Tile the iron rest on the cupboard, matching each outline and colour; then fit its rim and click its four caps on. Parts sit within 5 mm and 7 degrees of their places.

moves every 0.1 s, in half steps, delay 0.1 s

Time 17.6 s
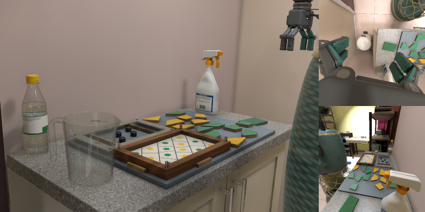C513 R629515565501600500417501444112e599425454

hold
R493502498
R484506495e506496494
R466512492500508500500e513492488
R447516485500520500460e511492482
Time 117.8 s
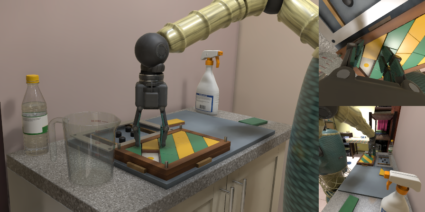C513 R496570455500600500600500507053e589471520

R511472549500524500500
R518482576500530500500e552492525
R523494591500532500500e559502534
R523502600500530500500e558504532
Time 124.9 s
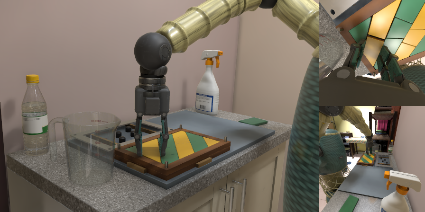C513 R497571439500600500600500507042e582468512

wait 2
R499500503
hold
R498502501500500500510
hold
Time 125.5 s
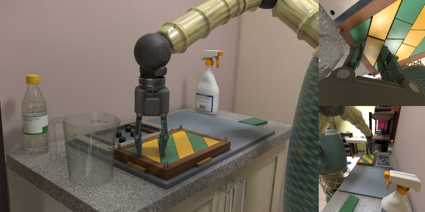C513 R497571439500600500600500507042e582468512

hold
hold
R502498499
R500488500
R499478503500502500500
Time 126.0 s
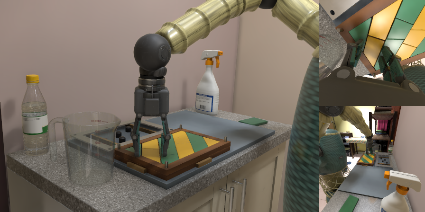C513 R497571439500600500600500507052e582468512

R488470523500512500500e514494504
R477470545500522500484e518496509
R464482570500528500500e515502514
R454494586500528500500e509510516
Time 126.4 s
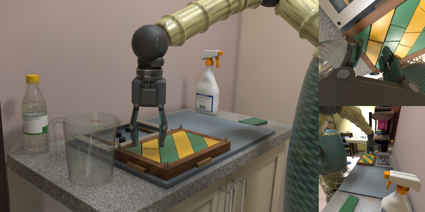C513 R493565446500600500600500496039e585467514

R448500594500528500500e505516517
R449502596502528499500e500518515
R451500595502526499500e498516513
R451500595501526502500e495516512
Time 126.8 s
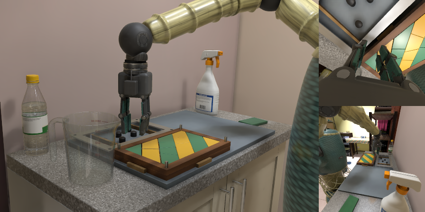C513 R484565464501600500597499477036e586470516

R449500596501528502500e492518509
R451502595503528501500e487522506
R448500594503528501500e482522504
R451500591502526499500e480522502
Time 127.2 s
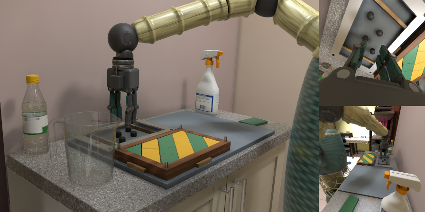C513 R473565485500600500591499458036e584474519

R458506578502526499500e479522500
R467514561501526502500
R478520536501522502500
R490524516503516501500
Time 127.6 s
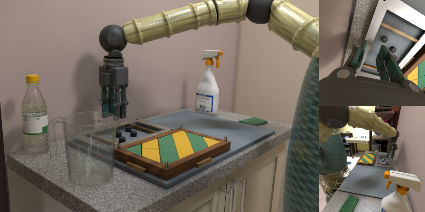C513 R463566503500600499579499439036e579480520

R497520503
R500512500
R500506500500500500500
hold
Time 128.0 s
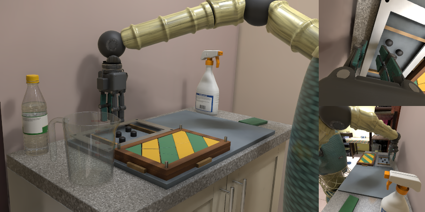C513 R463570504500600500576500435036e578481519

R499502498
hold
hold
R500498500
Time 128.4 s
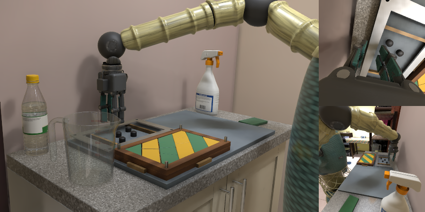C513 R463571504500600500576500435036e578481519

hold
hold
R500506500
R501514502
R503518501500502500500
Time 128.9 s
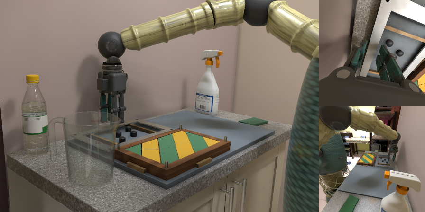C513 R463571505500600500576500435036e578481519

R502516499
R500510500
hold
hold
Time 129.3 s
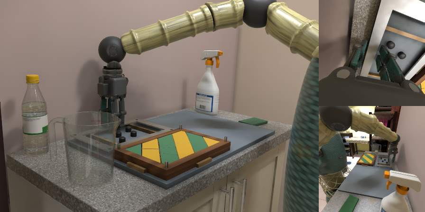C513 R463574505500600500575500434036e578482520

R499500498500500500482
hold
hold
hold
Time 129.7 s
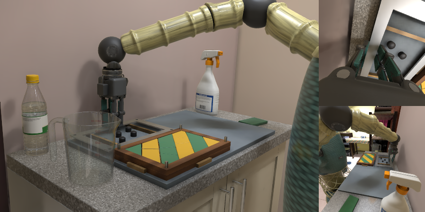C513 R463574505500600500575500434025e577482520

R502498499
R502490499
R500478500500500500490e504496501
R500464500e506492500
R503456497e510484497
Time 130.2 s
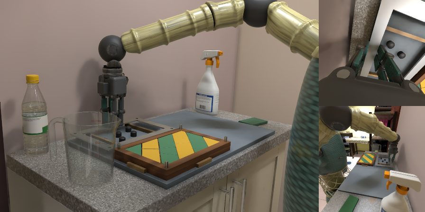C513 R463572505500600500575500434025e578482520

R523454480e524470497
R546462460e538462501
R565476446e547458502
R570490438e547462502
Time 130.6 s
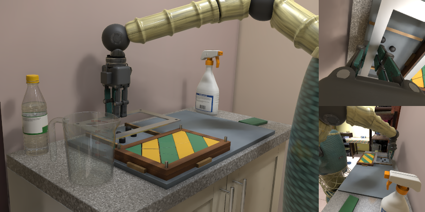C513 R469563499499600501575501434025e586473519

R574498435e544464501
R576498434e542466499
R576496434e542468499
R574498435e539470496
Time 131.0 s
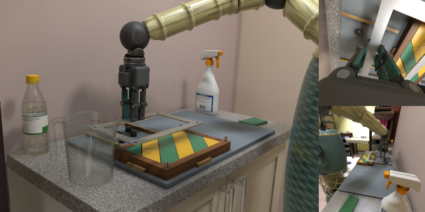C513 R483563487499600501575501434025e594466519

R564500444e532474496
R553502454e524482497
R535506470
R520510483
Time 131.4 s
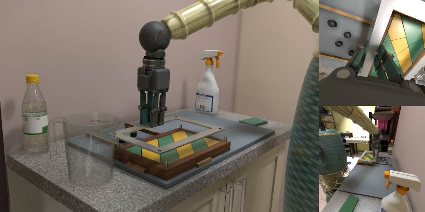C513 R497563475499600501575501434025e601460517

R508510493
R503510497
R499508498
hold
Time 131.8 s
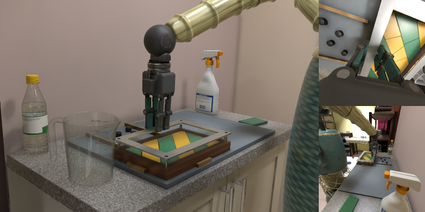C513 R500565472500600500575500434025e601460517

R500500500
hold
hold
hold
hold
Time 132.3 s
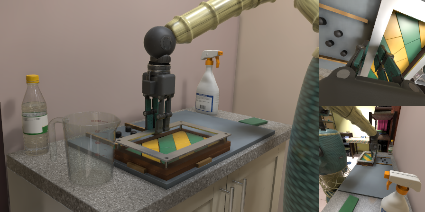C513 R500566472500600500575500434025e601460517

R499502498
R499506498497498499500
R500510500
R501510502
R500510500
